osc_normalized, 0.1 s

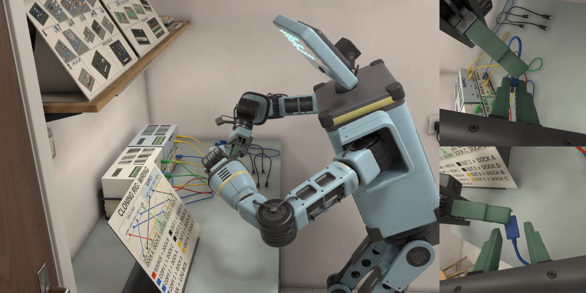R 469 -1 184, 27 60 -75, 36 -79 -50, 32. L 491 20 184, 2 -88 -47, -21 46 -87, 9. Base. Camera 279 1609 900, 13 -92 -37, -99 -12 -5

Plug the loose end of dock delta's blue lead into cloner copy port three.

[-0.002, 0.001, 0.001, 0.000, 0.000, 0.000, 1.00, 0.000, 0.000, 0.000, 0.000, 0.000, 0.000, 0.87, 0.000, 0.000, 0.000]
